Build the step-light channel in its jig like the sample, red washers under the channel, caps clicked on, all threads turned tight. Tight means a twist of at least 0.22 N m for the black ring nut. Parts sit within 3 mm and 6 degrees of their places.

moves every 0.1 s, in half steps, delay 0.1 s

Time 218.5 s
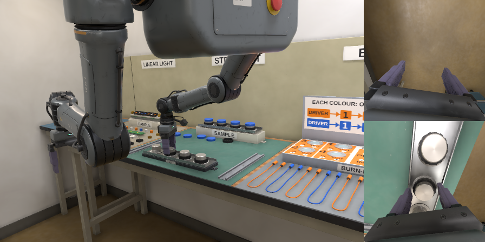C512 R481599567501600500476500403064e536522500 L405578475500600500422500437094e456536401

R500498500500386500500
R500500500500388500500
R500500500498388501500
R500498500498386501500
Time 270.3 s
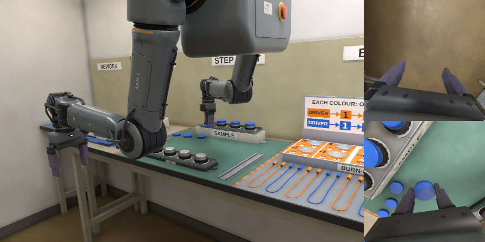C512 R533586618500600500520500402050e555531530 L406578469500600500441500419094e474536411

R475508378
R475508378e531524401
R473508379
R473508379
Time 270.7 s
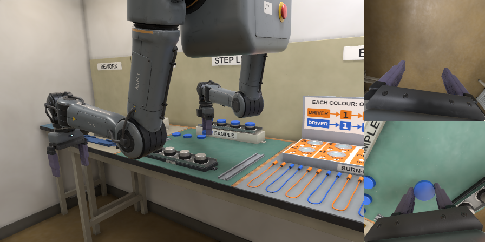C512 R527587591500600501520501402050e560539507 L406578469500600500441500419094e474536411

R475508378
R476506380
R476506380
R476506384
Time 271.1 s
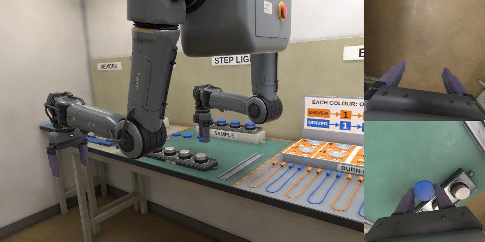C512 R521588564500600500520500402050e570540488 L406578469500600500441500419094e474536411

R476508390
R483506416
R489504446
R494506476
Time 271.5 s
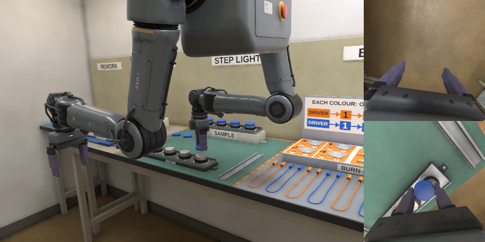C512 R516590541500600500520500402050e582538479 L406578469500600500441500419094e474536411

R498508495
R500508500
hold
hold
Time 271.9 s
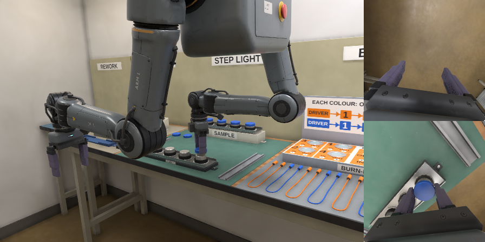C512 R516591538500600500520500402050e583537478 L406578469500600500441500419094e474536411

hold
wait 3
R498504501
R499510503
R499514503
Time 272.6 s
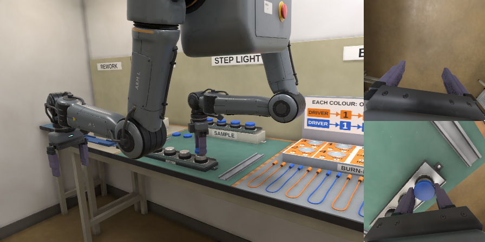C512 R515592538500600500520500402050e583537478 L406578469500600500441500419094e474536411

R500516500
R500518500
R500520500
R500520500
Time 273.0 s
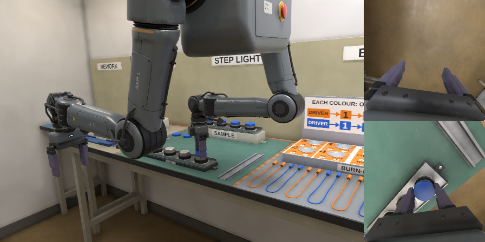C512 R515595538500600499521499402050e582537477 L406578469500600500441500419094e474536411

R500526500503502501500
R501522502
R501522502
hold
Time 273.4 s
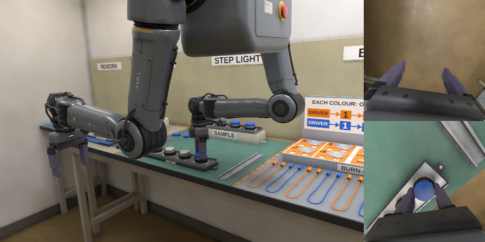C512 R515597538499600500520500402050e582537477 L406578469500600500441500419094e474536411

R501522502
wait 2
R501512502502500499516
R501506502
R501504502
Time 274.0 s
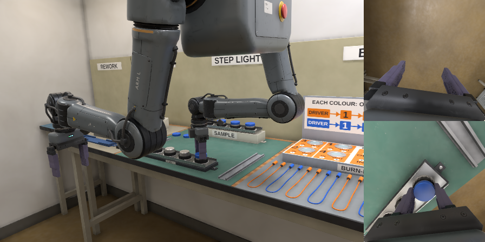C512 R515597538500600500520500402050e582537477 L406578469500600500441500419094e474536411

hold
hold
hold
hold
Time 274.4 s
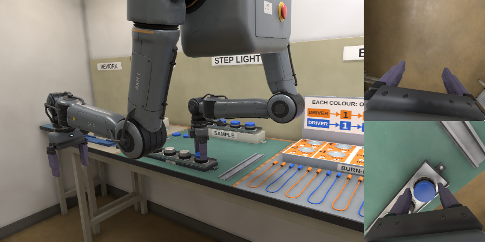C512 R515598538500600500520500402066e582537477 L406578469500600500441500419094e474536411

hold
R500484500
R500468500
R500464500
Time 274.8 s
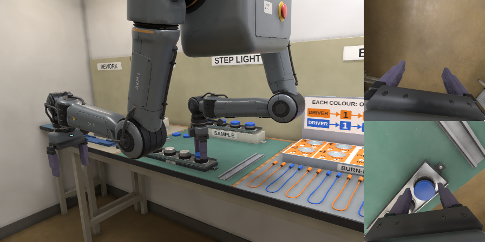C512 R515595538500600500520500402066e583537477 L406578469500600500441500419094e474536411

R500468500
R500480500e504502509
Re503502507
hold
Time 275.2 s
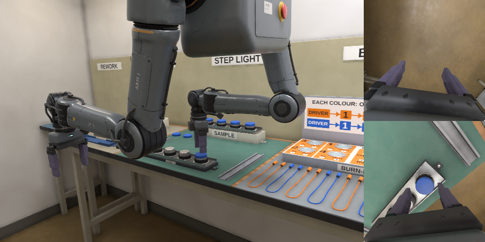C512 R515590538500600500520501402066e584537479 L406578469500600500441500419094e474536411

hold
B503499500
B512496500
B524491500
B537486500
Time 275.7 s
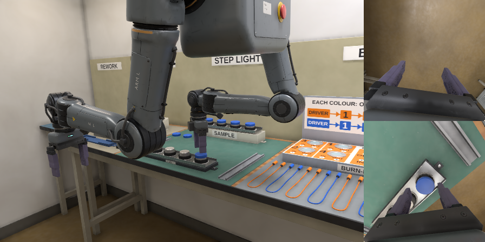C512 R515590539500600500520500402066e583537481 L406578470500600500441500419094e473536413

B547482500
B553480500
B556479500
B555479501
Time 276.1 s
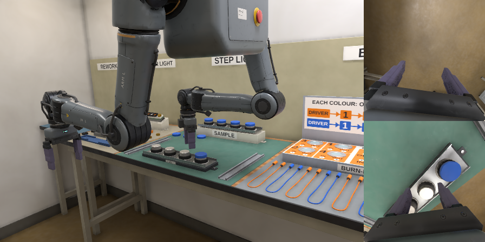C512 R503590557500600500520501402066e572537498 L394578488500600500441500419094e462536430

B551480501
B545482500
B537486500
B526491500
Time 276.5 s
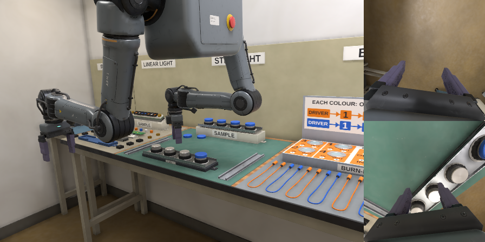C512 R489590578500600500520501402066e558537519 L380577509500600500441500419094e448536451

B513495500
hold
hold
hold
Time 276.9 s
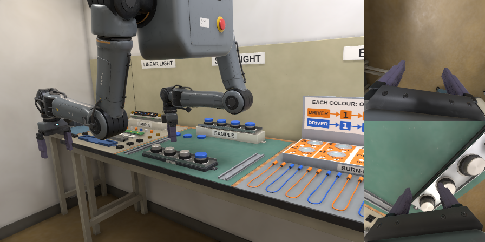C512 R485590585500600500520500402066e554537525 L376577515500600500441500419094e444536457

hold
hold
hold
hold
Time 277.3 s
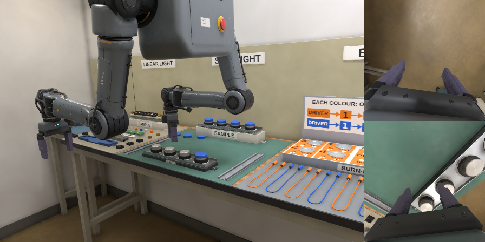C512 R485590584500600500520500402066e554537525 L376578515500600500441500419094e444536457

R506500508500498500500
R512500523500494500500
R529494551500488500500
R546488580500482500500
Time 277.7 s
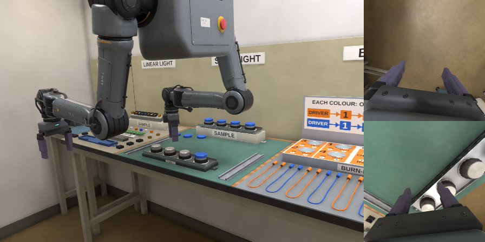C512 R487590586500600500522500403066e553538524 L376578515500600500441500419094e444536457

R559484601500478500500
R563482610500476500500
R567480613502474499500
R568480616501472497500
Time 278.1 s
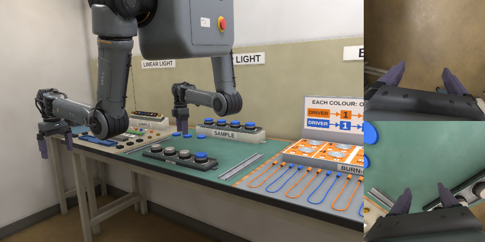C512 R499587607499600500538500407066e541540527 L376578515500600500441500419094e444536457

R568480616501474497500
R566480617502474499500
R563482610502474499500
R558486597500478500500
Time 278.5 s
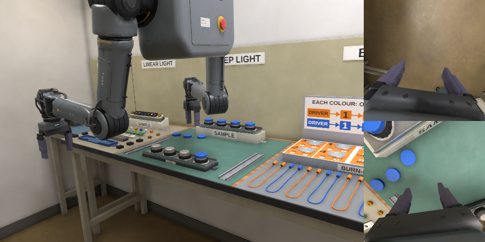C512 R514582632500600500556500417066e532540544 L376578515500600500441500419094e444536457

R542500571500484500500
R525518542502492499500
R512542517502496499500
R503562503
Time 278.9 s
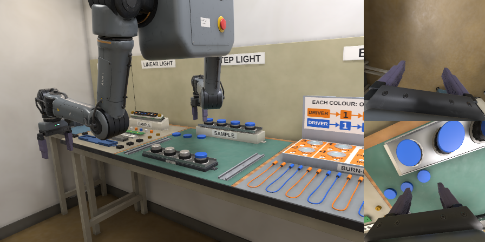C512 R523582648500600500566500425066e531538558 L376578515500600500441500419094e444536457

R500566500
R500562500
R500544500
R500524500
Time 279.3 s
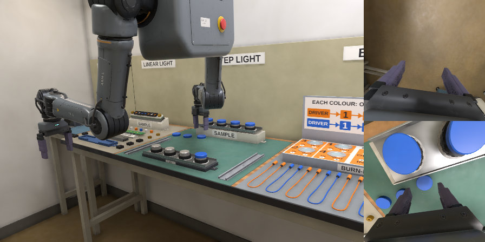C512 R524596648500600500566500425066e532538558 L376578515500600500441500419094e444536457

R498508501
hold
hold
hold
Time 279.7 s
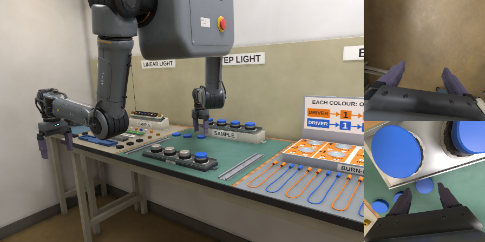C512 R524599648500600500566500425066e533538559 L376578515500600500441500419094e444536457

hold
R500500500500506500500
R500502500500510500500
R500504500499516498500
R500510500499518498500
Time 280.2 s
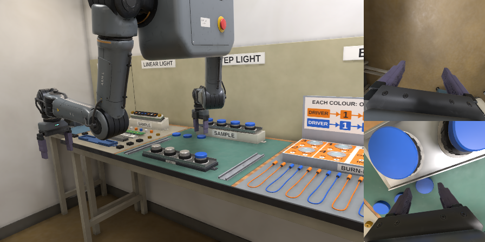C512 R523600648500600500562500422066e533538558 L376578515500600500441500419094e444536457

R500524500500512500500
R499536498
R499532498500502500500
R500520500
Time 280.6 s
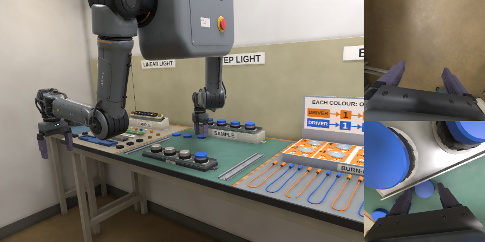C512 R523605648500600500556500417066e533538559 L376578515500600500441500419094e444536457

hold
R500502500
R500500500500500500472
hold
hold
